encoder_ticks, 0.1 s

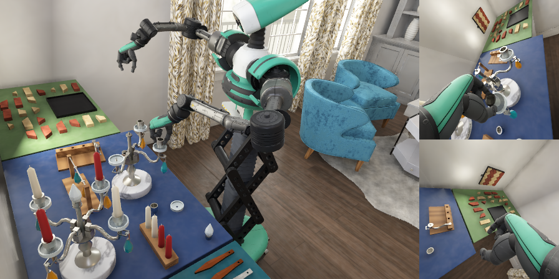R joints 108 67 -97 112 64 -86 80, 498 -302 415, 2 5 -100, 83 -56 -1, 24, tips 15 20 124, 15 74 125, 6 44 74, -10 41 66, -22 40 59. L joints 78 64 -91 130 51 -54 45, 409 115 265, 3 -1 -100, -85 52 -3, 12, tips 16 -27 124, 15 -66 126, 6 -44 67, -10 -40 59, -21 -41 54. Torso joints 405. Base. Camera 561 1089 891, -29 -80 -52, -95 29 9
3282,2807,942,3326,2782,1068,2957,24,15,20,124,15,74,125,6,44,74,-10,41,66,-22,40,59,2939,2776,1009,3525,2627,1432,2561,12,16,-27,124,15,-66,126,6,-44,67,-10,-40,59,-21,-41,54,405,0,0,2048

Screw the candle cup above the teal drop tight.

3282,2808,942,3328,2781,1067,2958,24,15,20,124,15,74,125,6,44,73,-10,41,66,-21,40,59,2990,2792,969,3455,2899,1555,2128,0,17,-46,118,18,-44,119,6,-44,64,-10,-41,57,-21,-42,52,406,0,0,2048
